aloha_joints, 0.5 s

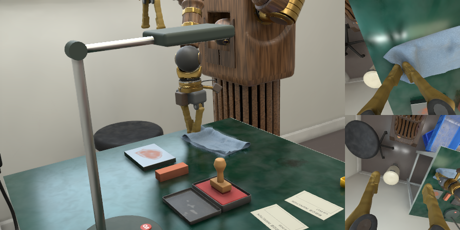R joints 120 6 84 82 119 92 -106, 430 34 1061, 0 0 -100, 0 100 0, 100. L joints 122 -7 -19 100 41 -29 -35, 464 315 777, 0 3 -100, -10 99 3, 2. Torso joints 326. Camera 1015 1223 1169, -45 -84 -31, -87 49 -7
[2.126, -0.128, -0.337, 1.749, 0.711, -0.502, -0.614, 0.02, 2.097, 0.109, 1.459, 1.423, 2.079, 1.599, -1.849, 1.00, 0.326]

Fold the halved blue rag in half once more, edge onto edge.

[2.194, -0.059, -0.428, 1.758, 0.676, -0.574, -0.697, 0.00, 2.099, 0.108, 1.460, 1.421, 2.080, 1.602, -1.850, 1.00, 0.324]
